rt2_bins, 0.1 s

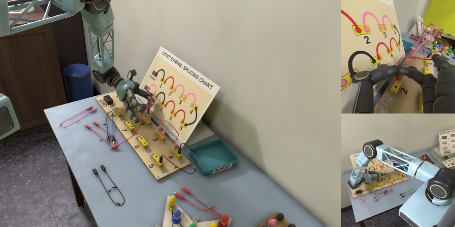R 728 -69 96, -3 -97 -26, -99 -2 16, 0, tips 0 -11 157, 30 95 176, 0 6 160, -30 95 176. Base. Camera -15 -559 751, 70 36 -61, 52 -85 9

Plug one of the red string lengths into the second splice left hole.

0 128 131 128 128 128 128 255 128 128 128 128 128 128 128 128 128 128 128 128 128 128 128
